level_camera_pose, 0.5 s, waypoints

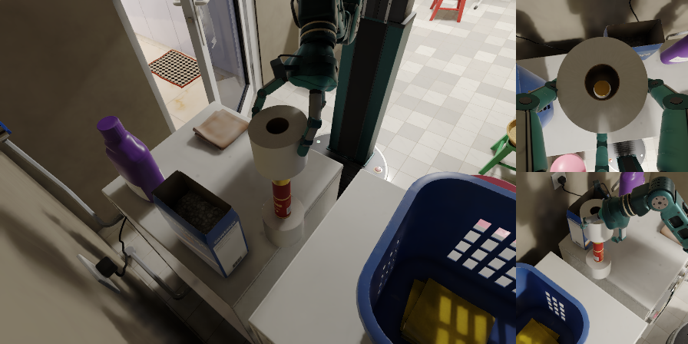R 24 413 420, -33 89 -31, -26 23 94, 113, tips 0 -67 153, 58 34 153, -51 30 153. Camera 782, -7 79 61, 100 9 0
R506603355467589469474523594113t500500500i500500500m500500500

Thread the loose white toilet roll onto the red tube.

R506604355466589469474522594098t499504501i496494500
